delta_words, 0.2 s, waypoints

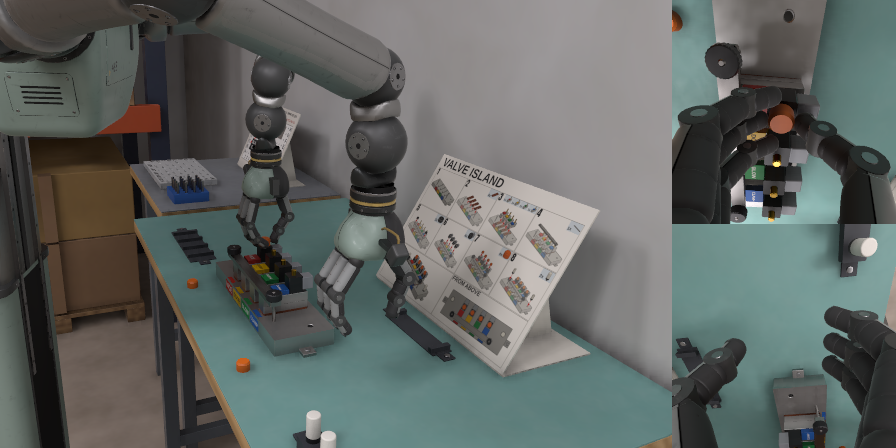R 55 378 749, 0 100 0, -92 0 -40, 64, tips 0 -41 145, 23 40 146, 0 40 147, -23 40 146. L -125 420 1148, 0 100 1, 89 0 45, 20, tips 0 17 145, 23 -11 145, 0 -20 147, -23 -10 145. Base. Camera 534, 1 32 95, 100 -4 0

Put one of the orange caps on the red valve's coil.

R right 0 open 1t500500500i500499500m500500500r500499500 L up 1 open 11t500507500i500492500m500494500r500492501 B500500500
